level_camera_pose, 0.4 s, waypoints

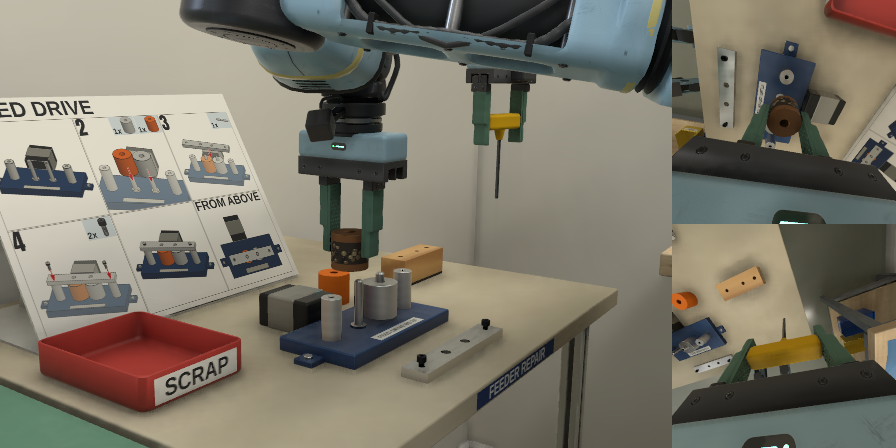R 234 79 1107, 0 100 0, 70 1 72, 79. L 17 176 821, -1 100 1, -81 -1 59, 40. Base. Camera 289, 0 19 98, 100 0 0
R559520527500600500570501572079 L504544455499600501419499559040 B500500500

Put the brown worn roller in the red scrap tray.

R558520527500600500570500572069 L469543438499600501419499559001
